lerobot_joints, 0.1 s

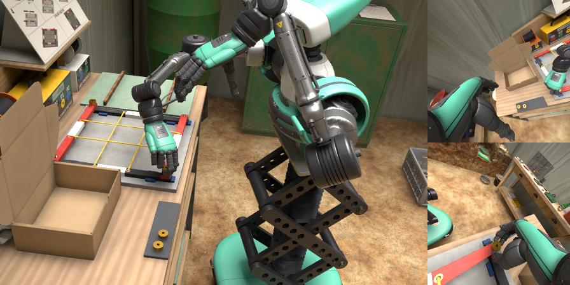R joints 96 11 -89 73 116 -67 -56, 473 117 920, 1 -2 -100, -38 92 -2, 18, tips 15 31 124, 24 65 125, 6 63 125, -10 40 66, -22 39 59. L joints 116 67 -48 104 88 -115 34, 413 323 1269, 0 0 -100, -100 0 0, 96, tips 15 12 123, 21 -106 124, 4 -106 125, -13 -107 122, -28 -104 102. Torso joints 220. Base. Camera 589 1151 1701, -20 -81 -55, -98 18 9
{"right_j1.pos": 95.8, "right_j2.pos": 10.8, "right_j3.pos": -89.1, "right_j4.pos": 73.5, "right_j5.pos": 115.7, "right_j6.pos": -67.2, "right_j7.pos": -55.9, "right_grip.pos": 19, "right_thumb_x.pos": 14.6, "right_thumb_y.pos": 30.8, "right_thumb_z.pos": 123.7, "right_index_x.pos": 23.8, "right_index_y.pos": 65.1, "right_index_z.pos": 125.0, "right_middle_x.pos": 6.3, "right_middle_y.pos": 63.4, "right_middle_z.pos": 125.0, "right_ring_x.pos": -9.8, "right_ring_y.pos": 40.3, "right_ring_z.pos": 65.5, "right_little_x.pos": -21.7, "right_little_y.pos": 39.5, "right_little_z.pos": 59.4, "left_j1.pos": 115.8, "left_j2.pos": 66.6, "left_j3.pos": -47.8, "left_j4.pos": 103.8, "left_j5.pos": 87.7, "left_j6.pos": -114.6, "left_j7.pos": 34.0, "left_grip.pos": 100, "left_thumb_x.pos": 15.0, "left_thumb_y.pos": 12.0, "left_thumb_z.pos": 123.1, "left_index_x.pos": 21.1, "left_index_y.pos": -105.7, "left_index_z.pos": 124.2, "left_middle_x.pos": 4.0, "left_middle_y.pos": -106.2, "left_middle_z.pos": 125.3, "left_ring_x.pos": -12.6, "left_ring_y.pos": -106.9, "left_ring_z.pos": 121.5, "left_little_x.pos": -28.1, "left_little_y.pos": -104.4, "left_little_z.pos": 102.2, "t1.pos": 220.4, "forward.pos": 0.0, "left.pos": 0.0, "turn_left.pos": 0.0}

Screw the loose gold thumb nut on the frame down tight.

{"right_j1.pos": 101.6, "right_j2.pos": 17.7, "right_j3.pos": -96.6, "right_j4.pos": 87.9, "right_j5.pos": 106.4, "right_j6.pos": -49.8, "right_j7.pos": -24.0, "right_grip.pos": 0, "right_thumb_x.pos": 19.5, "right_thumb_y.pos": 64.0, "right_thumb_z.pos": 108.2, "right_index_x.pos": 20.9, "right_index_y.pos": 47.0, "right_index_z.pos": 118.5, "right_middle_x.pos": 5.2, "right_middle_y.pos": 47.2, "right_middle_z.pos": 116.9, "right_ring_x.pos": -9.8, "right_ring_y.pos": 40.3, "right_ring_z.pos": 63.1, "right_little_x.pos": -20.7, "right_little_y.pos": 39.5, "right_little_z.pos": 57.4, "left_j1.pos": 115.8, "left_j2.pos": 66.6, "left_j3.pos": -47.8, "left_j4.pos": 103.7, "left_j5.pos": 87.7, "left_j6.pos": -114.6, "left_j7.pos": 33.9, "left_grip.pos": 100, "left_thumb_x.pos": 15.0, "left_thumb_y.pos": 12.0, "left_thumb_z.pos": 123.1, "left_index_x.pos": 21.1, "left_index_y.pos": -105.7, "left_index_z.pos": 124.2, "left_middle_x.pos": 4.0, "left_middle_y.pos": -106.2, "left_middle_z.pos": 125.3, "left_ring_x.pos": -12.6, "left_ring_y.pos": -106.9, "left_ring_z.pos": 121.5, "left_little_x.pos": -28.1, "left_little_y.pos": -104.4, "left_little_z.pos": 102.2, "t1.pos": 219.8, "forward.pos": -0.1, "left.pos": 0.0, "turn_left.pos": 0.0}
